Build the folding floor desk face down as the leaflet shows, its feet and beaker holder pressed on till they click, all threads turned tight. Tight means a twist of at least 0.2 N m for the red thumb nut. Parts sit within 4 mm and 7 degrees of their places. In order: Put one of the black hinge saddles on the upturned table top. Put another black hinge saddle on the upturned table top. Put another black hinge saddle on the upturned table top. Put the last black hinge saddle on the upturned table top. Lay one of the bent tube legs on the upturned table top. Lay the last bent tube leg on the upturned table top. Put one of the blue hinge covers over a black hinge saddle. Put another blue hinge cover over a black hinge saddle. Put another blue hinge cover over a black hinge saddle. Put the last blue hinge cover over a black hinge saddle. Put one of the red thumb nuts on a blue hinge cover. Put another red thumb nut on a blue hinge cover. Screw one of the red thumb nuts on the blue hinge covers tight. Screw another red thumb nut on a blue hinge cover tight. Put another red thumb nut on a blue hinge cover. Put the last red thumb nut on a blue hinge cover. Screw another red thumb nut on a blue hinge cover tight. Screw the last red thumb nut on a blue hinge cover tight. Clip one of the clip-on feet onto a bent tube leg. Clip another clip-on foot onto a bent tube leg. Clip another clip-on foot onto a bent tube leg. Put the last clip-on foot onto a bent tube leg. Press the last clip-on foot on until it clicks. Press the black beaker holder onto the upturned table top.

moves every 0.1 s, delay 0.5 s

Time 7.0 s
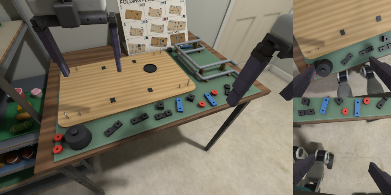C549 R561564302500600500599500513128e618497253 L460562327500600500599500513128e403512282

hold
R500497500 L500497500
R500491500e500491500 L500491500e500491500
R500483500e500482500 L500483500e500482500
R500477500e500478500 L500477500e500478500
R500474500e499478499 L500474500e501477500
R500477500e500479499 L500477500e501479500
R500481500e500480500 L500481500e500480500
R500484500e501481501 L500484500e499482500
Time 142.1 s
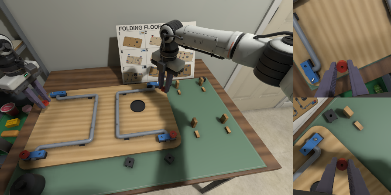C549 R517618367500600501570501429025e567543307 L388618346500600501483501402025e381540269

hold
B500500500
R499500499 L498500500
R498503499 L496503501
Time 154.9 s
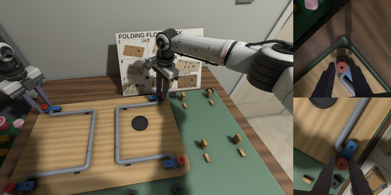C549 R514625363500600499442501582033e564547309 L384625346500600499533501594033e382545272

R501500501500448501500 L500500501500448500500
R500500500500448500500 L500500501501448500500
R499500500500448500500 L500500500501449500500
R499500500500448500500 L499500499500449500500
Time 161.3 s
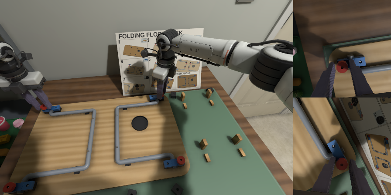C549 R514625363500600500547500588033e566547309 L384625346500600499599500512034e382545272

R500500500500448500500 L500500500500448500500
R500500500500448500500 L500500500500448500500e500496500
R500500500500448500500 L500500500500448500500
R500500500500448501500 L500499500500448500500
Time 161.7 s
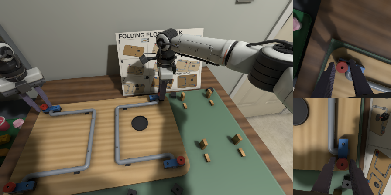C549 R514625363500600499487501599033e565547309 L384625346500600499574501567034e382545272

R501500500500449501500 L500500500500448500500
R500500500500449500500 L500500500501448500500
R500500501500448500500 L500500500501448500500
R500500500500448500500 L500500500500449500500
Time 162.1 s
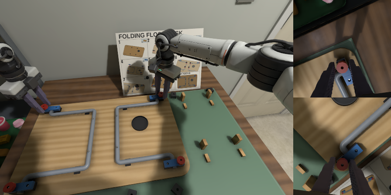C549 R514625363501600499420501561033e565547309 L384625346500600499504501600034e382545272

R500500500500448500500 L501500501500449500500
R500500500500448500500 L501500501500448500500
R500499500500448500500 L500500500500448500500
R500499501500448500500 L500500500500448500500
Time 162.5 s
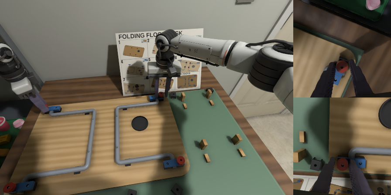C549 R514625363501600500401501487033e565547309 L384625346501600500431500573034e381545272

R500500501500448500500 L500500500500448500500e500496501
R500500500500448500500 L500500500500448500500
R500500500500449500500 L500500500500448500500
R500500500500449500500 L499500500500448500500
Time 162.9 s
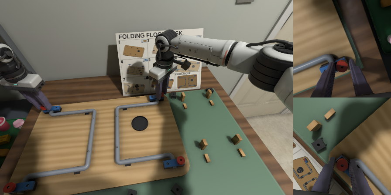C549 R514625363501600500440501420033e565547309 L384625346500600500400500503034e381545272

R499501500499448500500 L499500500500448500500
R499500500499448500500 L500500500500448500500
R500500499500448500500 L500500500500448500500
R501500500500448500500 L500500499500448500500
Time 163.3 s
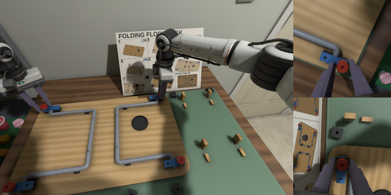C549 R514624363500600501515501401033e566546309 L385624346500600501428501431034e381543272

R500500500500448500500 L500500499500449500500
R499500500500448500500 L500500500500449500500
R500500500500451500486 L500500500500450500486
R500500500500464500500 L500500500500463500500
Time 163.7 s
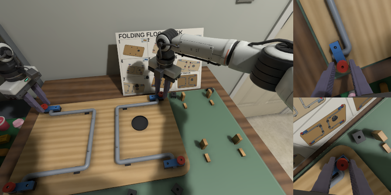C549 R514625363499600501581501441033e566547309 L384625346500600501499501400034e381543272

R500500500500478500500 L500500500500478500500
R500500500500490500500 L500500500500490500500
R500500500500497500500
hold
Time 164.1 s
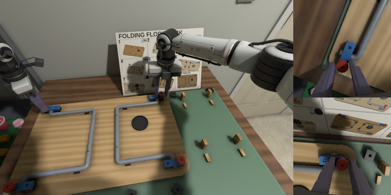C549 R514625363499600500599501515033e566547309 L384625346499600500569501428034e381543272

R500500500500500500492 L500500500500500500492
hold
hold
R500500500500522500500 L500500501500522500500
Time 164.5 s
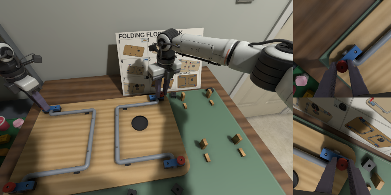C549 R514625363499600500590501543026e566547309 L384625346499600500587501451026e381543272

R500500500500544500500 L500500501500544500500
R500500500500551500500 L500500501500552500500e500496499
R500500500500552500500 L500500501500552500500
R500500500500552500500 L500500501500552500500
R500500500500552500500 L500500501500552500500
R500500500500552500500e500498500 L500500501500552500500
